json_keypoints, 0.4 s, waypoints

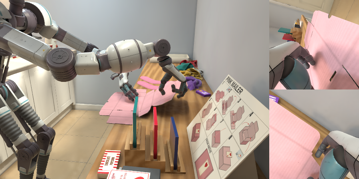R 963 -90 113, -21 0 -98, 98 1 -21, 38, tips 22 17 145, 23 97 144, 9 54 93. L 736 120 24, 68 -7 -73, 4 100 -5, 83, tips 21 -6 153, 30 -110 155, 6 -110 155. Base. Camera 935 -1097 476, -15 94 -32, 99 16 -1
{"right": {"points": [988.1, -90.5, 230.5, 934.2, -90.6, 119.4, 990.9, -89.9, 107.1], "thumb": [22.3, 17.1, 145.3], "index": [22.8, 96.6, 143.6], "middle": [8.6, 54.4, 92.8]}, "left": {"points": [654.9, 128.0, 111.8, 738.0, 171.4, 20.8, 733.9, 68.5, 26.5], "thumb": [21.2, -6.3, 153.5], "index": [29.9, -109.7, 155.0], "middle": [5.6, -109.7, 154.7]}, "base": [0.0, 0.0, 0.000]}

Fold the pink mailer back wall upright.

{"right": {"points": [964.9, -90.9, 206.2, 912.7, -91.0, 94.7, 966.5, -90.4, 83.1], "thumb": [22.8, 19.9, 139.7], "index": [23.0, 96.9, 141.7], "middle": [8.6, 54.5, 93.6]}, "left": {"points": [656.1, 128.0, 102.3, 737.7, 171.0, 10.4, 734.1, 70.2, 15.5], "thumb": [31.2, -8.0, 153.4], "index": [32.6, -109.6, 154.7], "middle": [5.4, -109.5, 154.7]}, "base": [0.0, 0.1, 0.000]}
